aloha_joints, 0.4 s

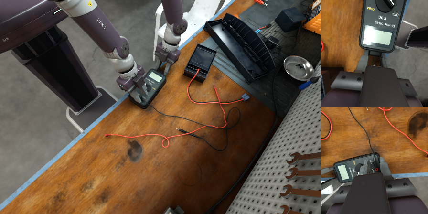R joints -45 49 44 65 -68 15 104, 436 112 81, 37 3 -93, 9 -100 0, 32. L joints 28 44 71 44 36 33 -143, 395 290 23, 5 -34 -94, -99 -15 0, 36. Torso joints 939. Camera 672 -90 693, -22 33 -92, 74 66 6
[0.496, 0.774, 1.238, 0.774, 0.635, 0.572, -2.492, 0.38, -0.783, 0.848, 0.760, 1.136, -1.179, 0.257, 1.821, 0.34, 0.939]

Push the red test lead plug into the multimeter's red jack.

[0.498, 0.778, 1.235, 0.773, 0.635, 0.576, -2.491, 0.00, -0.590, 0.540, 1.101, 1.156, -1.492, 0.087, 1.728, 0.39, 0.938]
